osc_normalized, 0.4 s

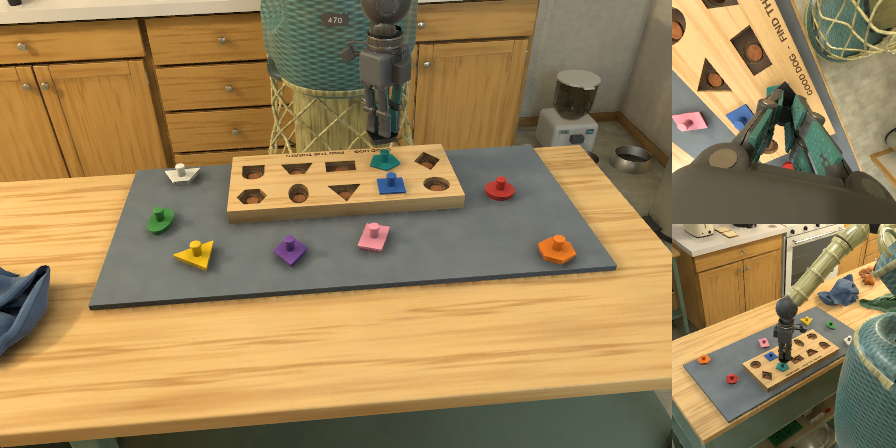R 507 98 126, 0 0 -100, -76 65 0, 14. Base. Camera 1520 51 645, -80 -4 -60, -3 100 -2

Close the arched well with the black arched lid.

[0.043, -0.259, -0.007, 0.002, -0.015, -0.457, 0.82, 0.000, 0.000, 0.000]
